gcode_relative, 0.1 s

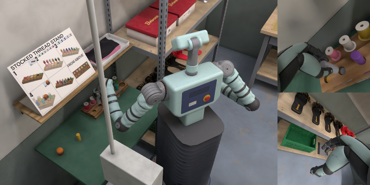R 223 -300 9, 0 0 -100, 100 1 0, 55, tips 13 5 105, 18 73 105, 3 73 106. L 443 447 113, -1 0 -100, -76 -65 1, 17, tips 13 -24 104, 18 -52 105, 3 -55 105. Base. Camera -938 770 1544, 64 -30 -71, -44 -90 -2

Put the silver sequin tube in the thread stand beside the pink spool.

T1 G91 G1 X0.0 Y0.0 Z0.0 A0.0 B0.0 C0.0 S55.8
T2 G91 G1 X1.3 Y-1.4 Z0.2 A0.0 B-0.4 C0.0 S2.0
